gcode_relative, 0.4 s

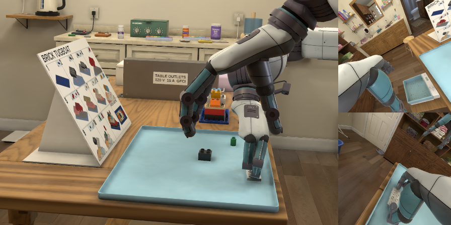R 577 179 11, 0 0 -100, -18 98 0, 29, tips 24 24 134, 25 92 135, 9 54 92. L 581 541 215, 0 0 -100, -94 -33 0, 119, tips 22 14 152, 30 -130 154, 6 -130 154. Base. Camera 458 1436 438, 24 -94 -23, -97 -26 4

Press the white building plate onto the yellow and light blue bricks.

T1 G91 G1 X2.4 Y-6.5 Z34.0 A0.0 B0.0 C-1.8 S13.1
T1 M100 (thumb) -0.1 2.5 -1.1
T1 M100 (index) 0.3 -2.5 -1.0
T1 M100 (middle) 0.0 -0.2 -5.2
